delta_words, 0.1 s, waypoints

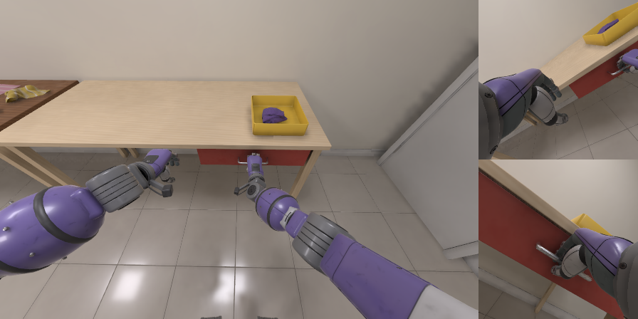R 56 592 517, 0 70 71, 0 -71 70, 8, tips 15 35 124, 22 59 126, 4 58 126, -13 59 122. L -216 413 323, 0 95 31, 0 31 -95, 40, tips 15 -19 125, 21 -75 125, 4 -74 126, -12 -75 122. Base. Head 0 48. Camera 1291, 0 74 67, 100 0 0

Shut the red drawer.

R left 2 up 3 away 2 tipnear 2 ccw 1 open 16t500496500i499503500m500526502r500503500 L down 1 away 2 tipaway 0 close 1t500500500i500500500m500500500r500500500 B500500500 E501499
